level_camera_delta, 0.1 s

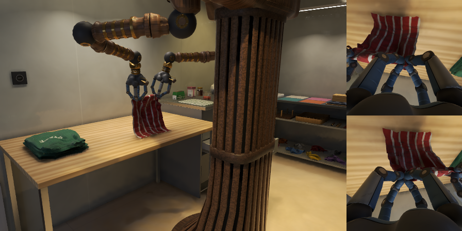R -110 253 1765, -31 95 1, -95 -30 -2, 8, tips 0 -14 173, 12 0 173, 0 14 173, -11 -1 171. L -242 253 1631, -2 95 30, 1 30 -95, 10, tips 0 16 174, 13 1 172, 1 -14 173, -13 1 173. Base. Camera 1319, 0 22 98, 100 0 0

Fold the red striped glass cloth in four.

R487515515499500498492t500520486i472500477m499469477r527501480 L487515514499500498490t500479486i471498478m499530477r530499477 B500500500
